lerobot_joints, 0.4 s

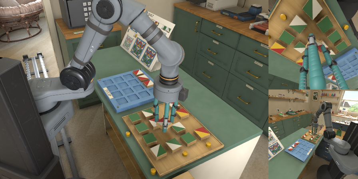R joints 57 23 22 113 -14 52 40, 204 -457 68, 0 -1 -100, -72 69 -1, 54. Torso joints 732. Base. Camera -411 -568 671, 76 29 -58, 36 -93 0
{"j1.pos": 56.6, "j2.pos": 23.4, "j3.pos": 21.7, "j4.pos": 113.2, "j5.pos": -13.7, "j6.pos": 52.1, "j7.pos": 39.9, "grip.pos": 42, "t1.pos": 732.1, "forward.pos": 0.0, "left.pos": 0.0, "turn_left.pos": 0.0}

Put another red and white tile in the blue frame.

{"j1.pos": 55.5, "j2.pos": 16.3, "j3.pos": 20.2, "j4.pos": 114.3, "j5.pos": -13.8, "j6.pos": 52.9, "j7.pos": 17.8, "grip.pos": 34, "t1.pos": 732.1, "forward.pos": 0.1, "left.pos": 0.1, "turn_left.pos": 0.0}
